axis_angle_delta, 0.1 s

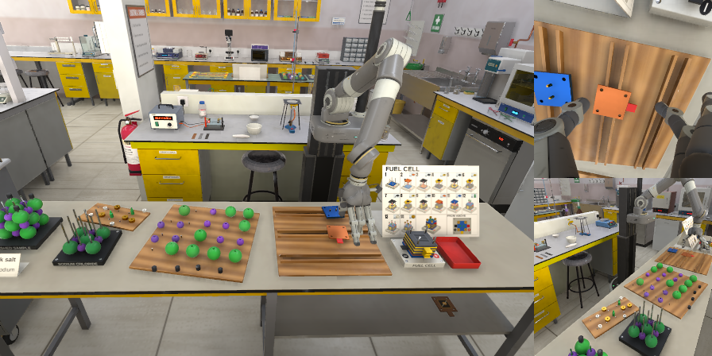R 603 -34 90, 1 0 -100, 99 16 1, 113, tips 0 -69 176, 30 124 157, 0 67 178, -30 124 157. Base. Camera 1484 -381 775, -87 3 -49, 1 100 3

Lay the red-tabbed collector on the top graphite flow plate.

position: -0.7 -2.3 -1.3; rotation: 0.00 0.00 -1.00 8.2; thumb: 0.0 0.0 0.0; index: 0.0 0.0 0.0; middle: 0.0 0.0 0.0; ring: 0.0 0.0 0.0
base: 0.0 0.0 0.0
